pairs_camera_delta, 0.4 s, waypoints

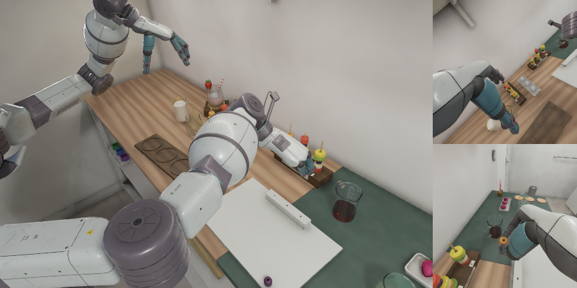R 257 72 849, 49 53 70, 50 48 -72, 9, tips 21 37 152, 24 76 154, 9 56 79. L -174 -274 990, 11 79 60, -94 28 -19, 119, tips 22 14 152, 30 -130 154, 6 -130 154. Base. Camera 756, -11 -79 -60

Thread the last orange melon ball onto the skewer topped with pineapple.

R: position x=+53 y=-74 z=+33 rotation rx=+0.2 ry=-1.3 rz=-1.8 grip=-9 thumb thumb_x=+5 thumb_y=+23 thumb_z=-7 index index_x=+4 index_y=-24 index_z=-9 middle middle_x=+0 middle_y=+0 middle_z=+0 | L: position x=+0 y=+0 z=+0 rotation rx=-0.1 ry=+0.0 rz=+0.0 | base forward=+0 left=+0 turn_left=+0.0
